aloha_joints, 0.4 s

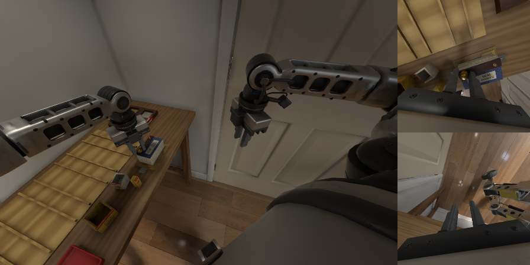R joints 61 84 -60 134 -91 93 -28, 300 -312 155, 0 0 -100, -98 22 0, 27. L joints 81 3 -92 63 83 -84 69, 502 -20 75, 0 0 -100, 15 -99 0, 24. Torso joints 411. Base. Head -31 45. Camera 110 -42 486, 60 -36 -71, -52 -86 0
[1.417, 0.056, -1.613, 1.103, 1.455, -1.458, 1.212, 0.22, 1.059, 1.469, -1.044, 2.339, -1.593, 1.616, -0.493, 0.25, 0.411, 0.000, 0.000, 0.000, -0.542, 0.787]

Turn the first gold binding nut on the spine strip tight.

[1.403, 0.055, -1.586, 1.101, 1.432, -1.475, 2.190, 0.22, 1.060, 1.469, -1.043, 2.339, -1.593, 1.617, -0.493, 0.25, 0.411, 0.000, 0.000, 0.000, -0.541, 0.787]
